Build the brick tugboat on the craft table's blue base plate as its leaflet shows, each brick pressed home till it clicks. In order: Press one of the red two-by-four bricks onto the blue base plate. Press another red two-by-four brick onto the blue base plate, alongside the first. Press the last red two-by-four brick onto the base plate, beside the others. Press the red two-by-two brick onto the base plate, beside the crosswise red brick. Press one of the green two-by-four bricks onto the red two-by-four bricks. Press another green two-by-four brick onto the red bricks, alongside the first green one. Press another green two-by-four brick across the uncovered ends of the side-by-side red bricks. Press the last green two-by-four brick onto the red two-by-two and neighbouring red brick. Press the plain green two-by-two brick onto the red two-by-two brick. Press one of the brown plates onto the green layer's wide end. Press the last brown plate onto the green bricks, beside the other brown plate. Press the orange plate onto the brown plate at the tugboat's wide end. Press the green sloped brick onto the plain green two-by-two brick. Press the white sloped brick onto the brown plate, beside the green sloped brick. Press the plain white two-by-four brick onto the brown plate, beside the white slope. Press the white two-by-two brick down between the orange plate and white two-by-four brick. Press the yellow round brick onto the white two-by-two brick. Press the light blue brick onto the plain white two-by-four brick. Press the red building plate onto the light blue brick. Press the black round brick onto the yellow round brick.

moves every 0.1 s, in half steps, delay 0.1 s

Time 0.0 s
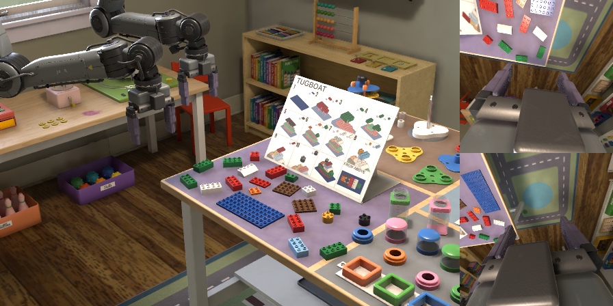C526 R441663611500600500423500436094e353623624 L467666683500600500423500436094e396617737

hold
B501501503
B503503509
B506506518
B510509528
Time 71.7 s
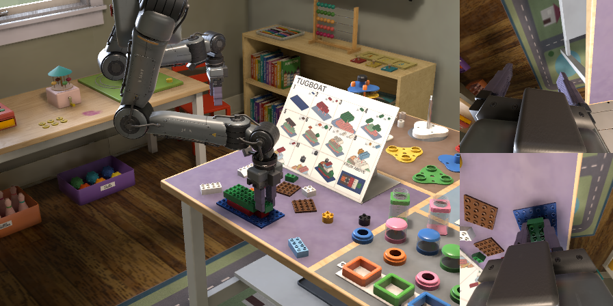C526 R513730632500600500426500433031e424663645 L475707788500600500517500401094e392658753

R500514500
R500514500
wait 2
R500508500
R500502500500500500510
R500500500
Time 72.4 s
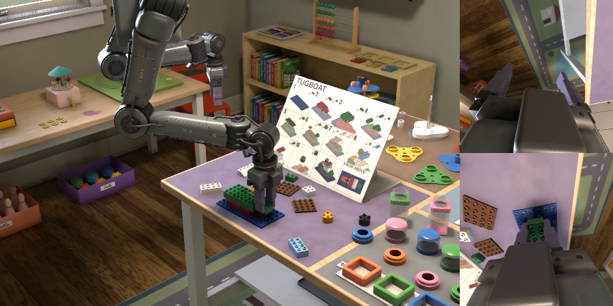C526 R513730632500600500426500433031e424663645 L475707788500600500517500401094e392658753

hold
hold
hold
hold
R500496500
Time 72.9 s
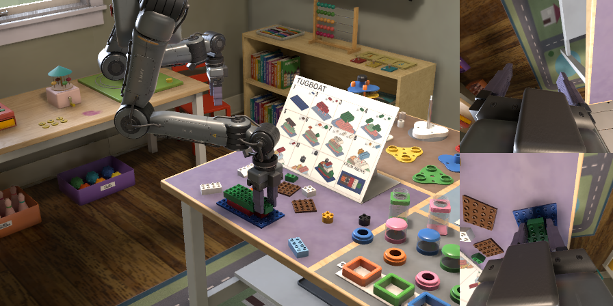C526 R513730632500600500426500433041e424663645 L475707788500600500517500401094e392658753

R505480503500494500500
R512464505500484500500
R527460513500470500500
R544468520500456500530
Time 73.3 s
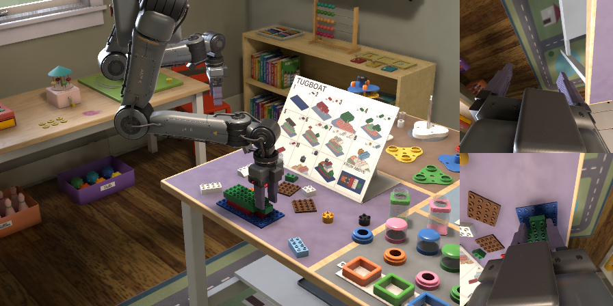C526 R514725632500600500432500427041e426663642 L475707788500600500517500401094e392658753

R561482529500446500500
R571498535500444500500
R574512538500444500500
R571522535500444500500
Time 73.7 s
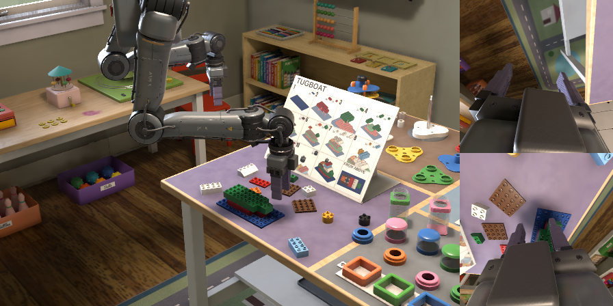C526 R528722639500600500466500406066e440666640 L475707788500600500517500401094e392658753

R559526530502450499500
R546526521502458499500
R529526514500468500500
R519522509499480498500
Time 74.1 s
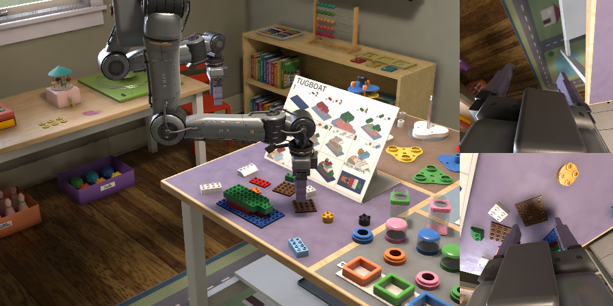C526 R540728645500600500502500400071e451667641 L475707788500600500517500401094e392658753

R509512503500490500500
R502504501
hold
hold
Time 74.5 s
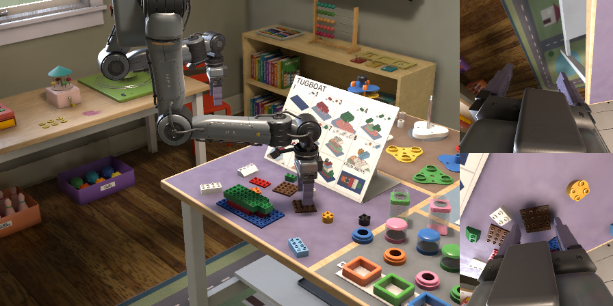C526 R542730646499600500509500400071e452667641 L475707788500600500517500401094e392658753

R496516501
R496530501
R496530499
R500522500
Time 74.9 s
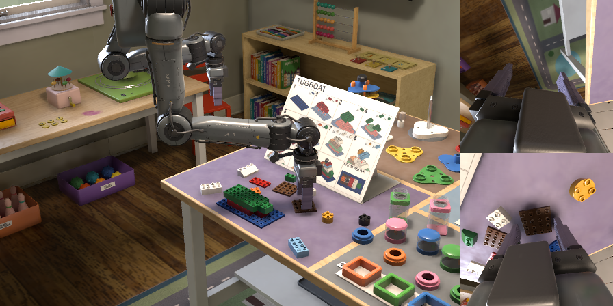C526 R541735646499600500508500400071e452667641 L475707788500600500517500401094e392658753

R500512500
hold
hold
R500500500500502500460
R500500500500502500460
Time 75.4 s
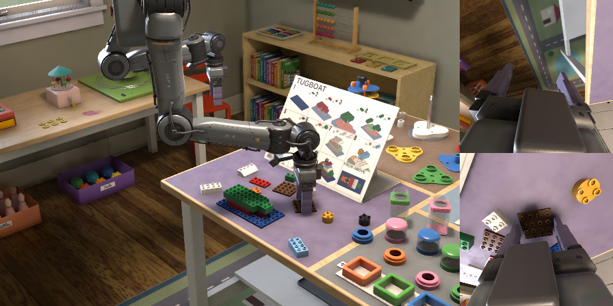C526 R541737646499600500508500400071e452667641 L475707788500600500517500401094e392658753

R500500500500500500460
hold
R500500500500500500460
R500500500500500500490
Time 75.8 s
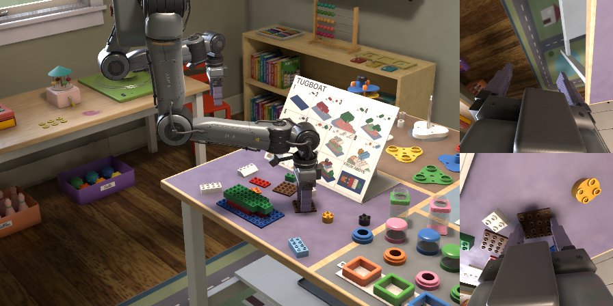C526 R541737646499600500508500400057e452667641 L475707788500600500517500401094e392658753

R500496500500500500490
R498482501500498500490
R492468502500496500500
R474456504500486500500
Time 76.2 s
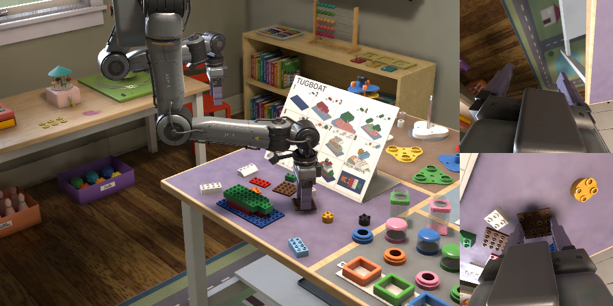C526 R541733646500600500509500400057e451667641 L475707788500600500517500401094e392658753

R452450506500474500500
R428456510500468500500
R412466513500466500500
R404476513500468500500
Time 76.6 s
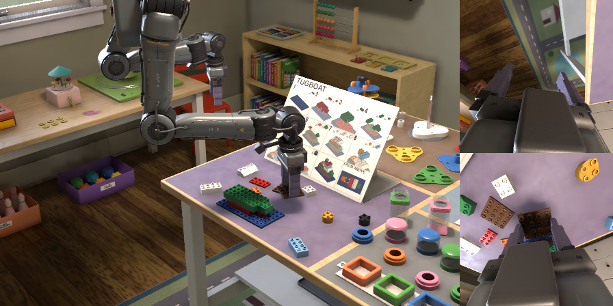C526 R526723648501600500531500405057e436666641 L475707788500600500517500401094e392658753

R402484514501468502500
R402492514501466502500
R404496515500466500500
R416502511500468500500
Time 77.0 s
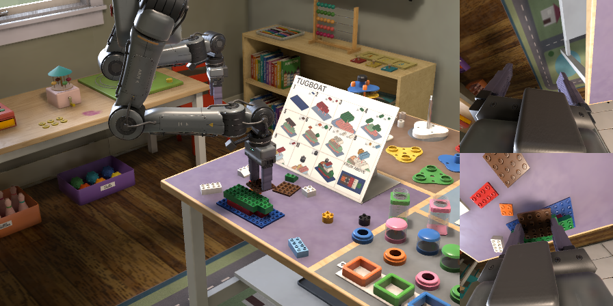C526 R505721651500600500554500416057e416659638 L475707788500600500517500401094e392658753

R431508509501472502500
R456512507501480502500
R476514505500488500500
R488510502
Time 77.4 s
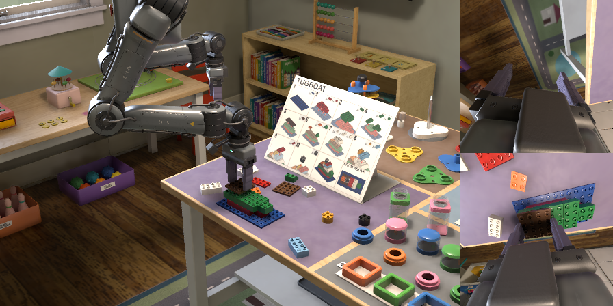C526 R494723653500600500567500426057e408655632 L475707788500600500517500401094e392658753

hold
hold
hold
R502502499
R501504498
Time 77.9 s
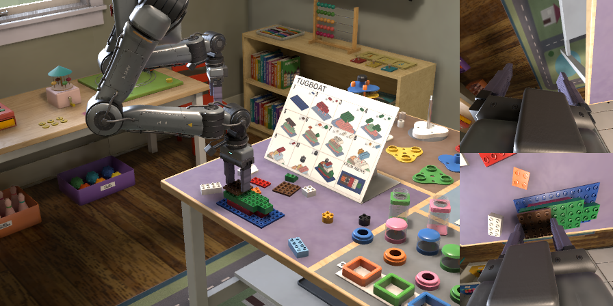C526 R493724653500600500567500426057e408654631 L475707788500600500517500401094e392658753

R501504498
hold
hold
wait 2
R501502502
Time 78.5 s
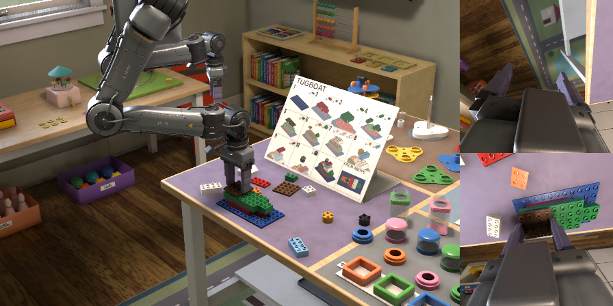C526 R494724652500600500567500426057e408655631 L475707788500600500517500401094e392658753

R500506500
R500510500
R500516500
R500526500
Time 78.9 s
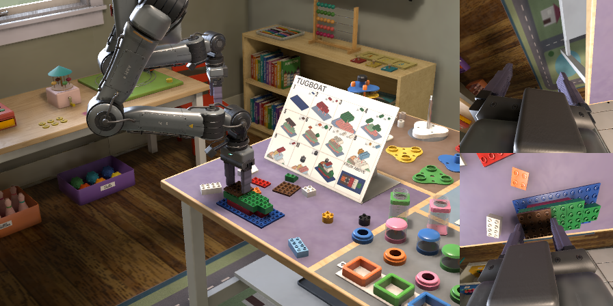C526 R494725653500600500567500426057e408655631 L475707787500600500517500401094e392658753

R499534498
R499540498
R499542498
hold
R501500502500500500500 L501500502
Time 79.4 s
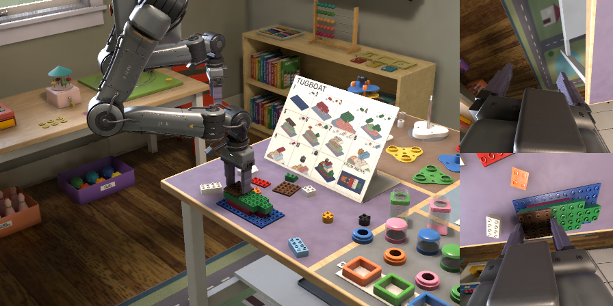C526 R494725653500600500567500426057e408655631 L475707787500600500517500401094e392657753

hold
hold
hold
hold
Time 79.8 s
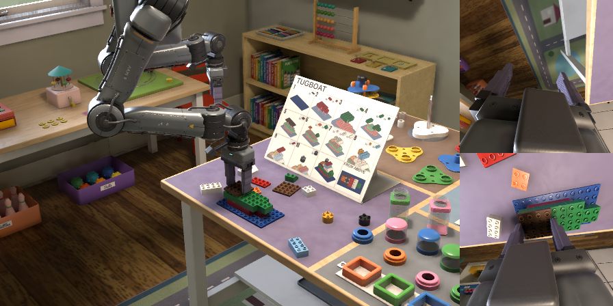C526 R494725653500600500567500426057e408655631 L475707788500600500517500401094e392658753

R500498500
R500496500 L500500500
R498496501
R498500499500502500500
hold
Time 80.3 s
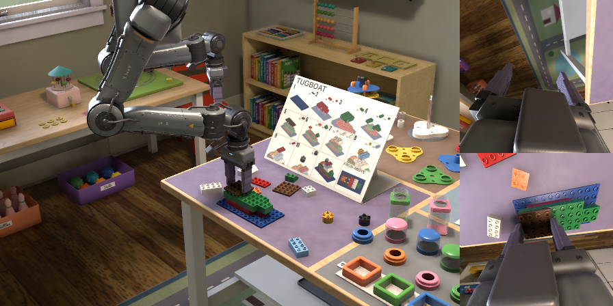C526 R494724653500600500567500426057e408655631 L475707788500600500517500401094e392658753

hold
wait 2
R501502502
R501506502
R500510500
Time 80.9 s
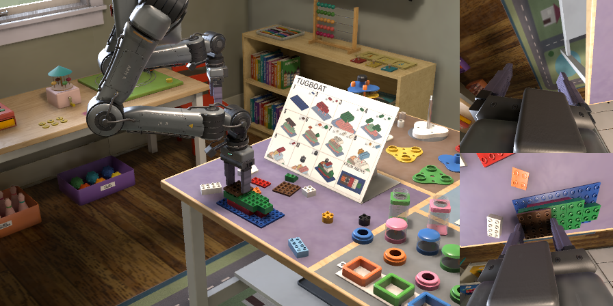C526 R493725653500600500567500425057e408655631 L475707788500600500517500401094e392658753

R500516500
R500524500
R500532500
R498538501
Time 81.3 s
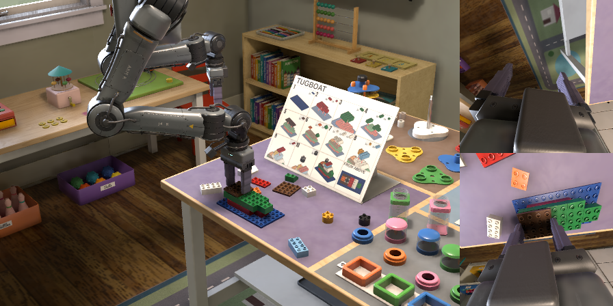C526 R494725653500600500567500425057e408655631 L475707787500600500517500401094e392657753

hold
hold
hold
R500518500
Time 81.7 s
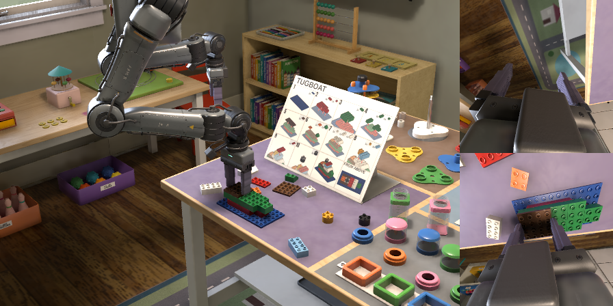C526 R494726653500600500567500425057e409655630 L475707787500600500517500401094e392658753

R500504500500500500510
R500500500
hold
hold
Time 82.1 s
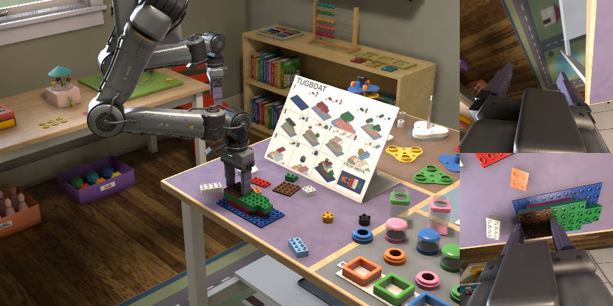C526 R494726653500600500567500425059e408655630 L475707788500600500517500401094e392658753

hold
hold
R500498500
R507486504500498500500
R520474511500496500500
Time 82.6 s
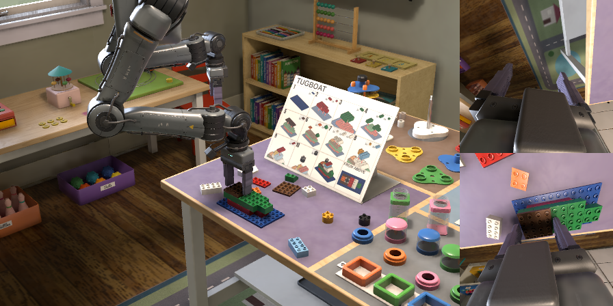C526 R494725653500600500567500426067e409655631 L475707787500600500517500401094e392658753

R547476525500492500500
R567488536500490500504
R582498542500488500500
R584506543500488500500
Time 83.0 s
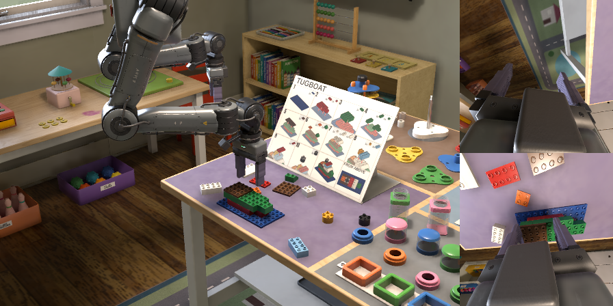C526 R505721659500600500571500430067e417660635 L475707788500600500517500401094e392658753

R582514544500490500500
R581520544500490500500
R572524538502490499500
R560526532502490499500
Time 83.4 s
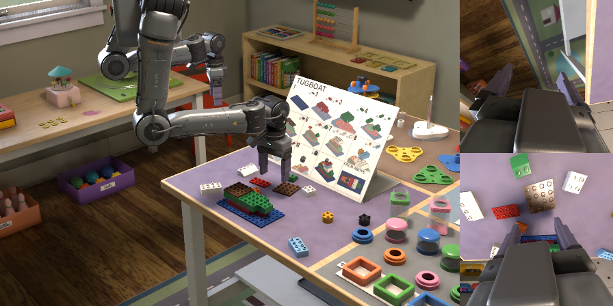C526 R525725669500600500577500437071e441667640 L475707788500600500517500401094e392658753

R537528520500492500500
R522526510
R507516504
R502506501
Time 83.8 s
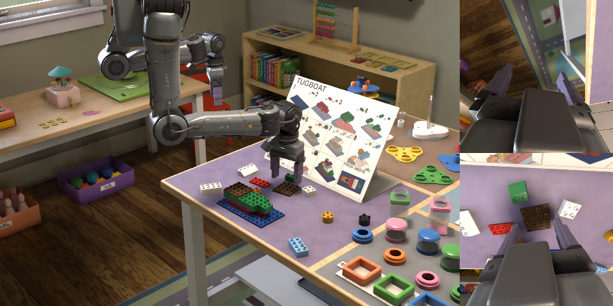C526 R531731672499600500580500440071e448667640 L475707788500600500517500401094e392658753

hold
hold
R498514499
R497528497
R497530497
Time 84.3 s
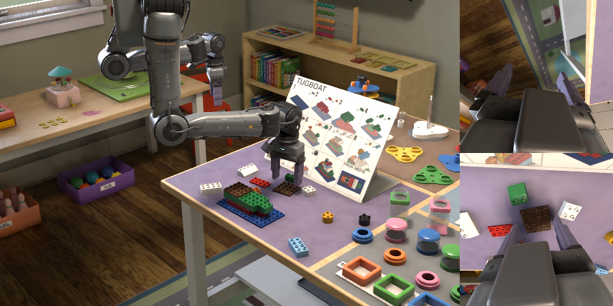C526 R531733672500600500580500439071e448667639 L475707788500600500517500401094e392658753

R500522500500500500460
R500512500500500500460
R500504500500500500460
R499500498500500500460
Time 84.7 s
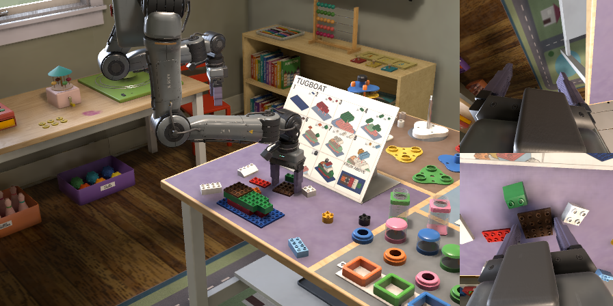C526 R531737672500600500580500440060e449667638 L475707788500600500517500401094e392658753

R500500500500500500460
R500500500500500500490
R500500500500500500490
R500500500500500500490
Re491498505
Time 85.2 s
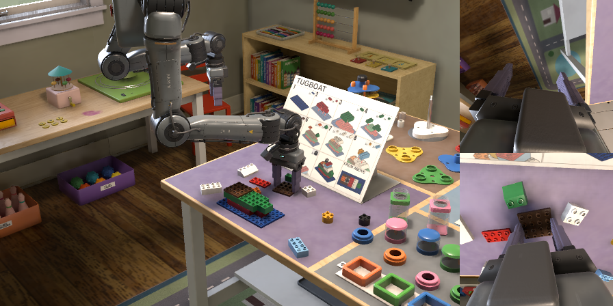C526 R531737672500600500580500440057e449667638 L475707788500600500517500401094e392658753

hold
hold
Re494500508
hold
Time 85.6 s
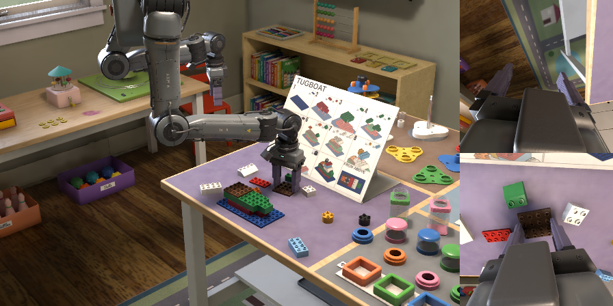C526 R531737672500600500580500440057e448667640 L475707787500600500517500401094e392657753

Re497500509
R499498498
R497484497500494500500
R493468492500486500500
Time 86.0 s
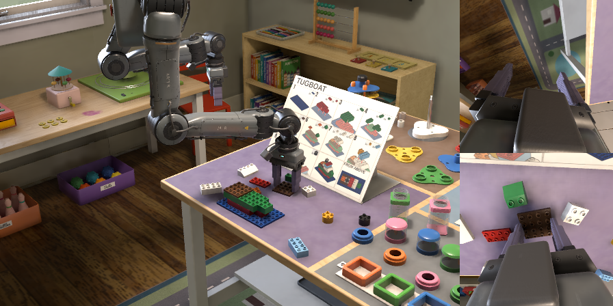C526 R530736672500600500580500440057e447667641 L475707788500600500517500401094e392657753

R486460483500472500500
R480458475500458500500
R470460463500448500500
R461462454500442500500e449492484
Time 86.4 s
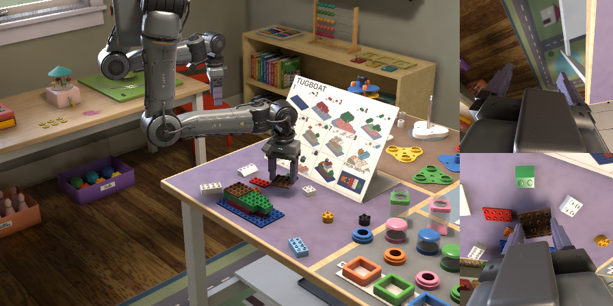C526 R526726666500600500594500467057e440666637 L475707788500600500517500401094e392657753

R454468447500440500500e442490489
R453474443500438500500e437486500
R453480441500438500500
R453486441500438500500
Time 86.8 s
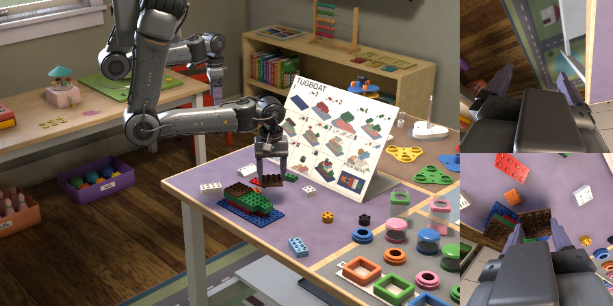C526 R516720654500600501599500513057e426663637 L475707788500600500517500401094e392657753

R454494445498438501500
R458502450498440501500
R469508459500448500500
R477512472500458500500
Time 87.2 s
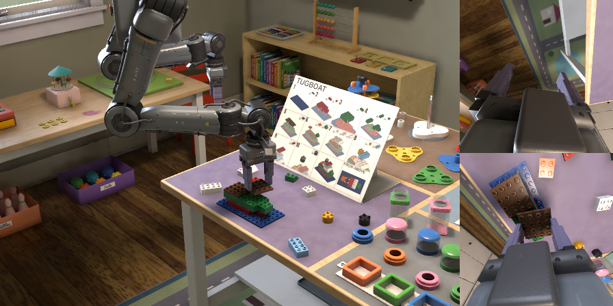C526 R507720643500600500584500554057e417660644 L475707787500600500517500401094e392657753

R486516483500470500500
R492520488500484500500
R496514495500494500500
hold
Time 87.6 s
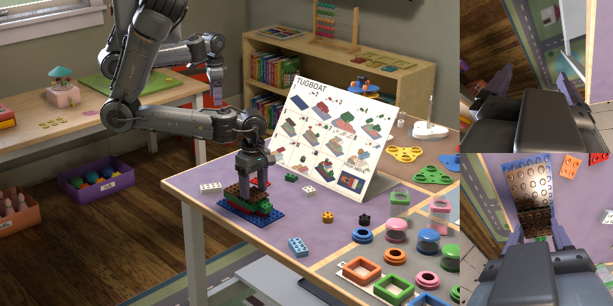C526 R504723640500600500575500566057e415659646 L475707788500600500517500401094e392657753

hold
hold
R501502504
R502504506
hold
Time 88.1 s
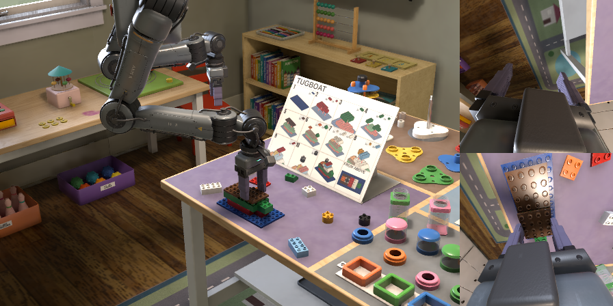C526 R504724641500600500575500566057e415659645 L475707788500600500517500401094e392657753

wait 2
R500502500
R500504500
R500506500
R500508500
